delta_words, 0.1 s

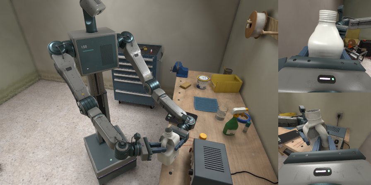R 116 688 534, 97 15 19, 21 -12 -97, 23. L 152 704 569, -67 1 -74, -73 12 67, 85. Camera 1768, 0 55 83, 100 0 0

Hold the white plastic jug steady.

R right 0 tipaway 0 close 7 L right 1 tipaway 0 open 22
